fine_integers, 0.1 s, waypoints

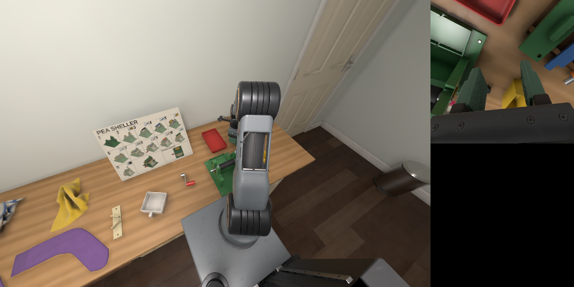R 449 -225 126, 0 1 -100, 63 -78 0, 48. Base. Camera 7 131 756, 56 -29 -78, -46 -89 0
44856,-22475,12609,-29589,-10391,-15,4803,0,0,0

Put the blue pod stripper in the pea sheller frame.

47039,-27118,10302,-30756,-6453,-120,4803,19,0,-3
